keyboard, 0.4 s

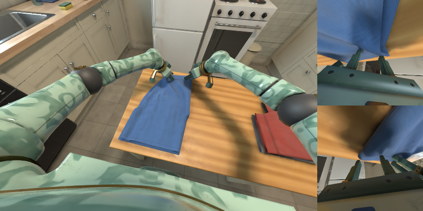R 192 451 491, -29 83 48, -86 0 -51, 55. L 70 475 518, 46 82 34, -58 -1 82, 52. Base. Camera 499, 0 85 53, 100 0 0

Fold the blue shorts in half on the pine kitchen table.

R> a4 f2 w1 L> a4 f1
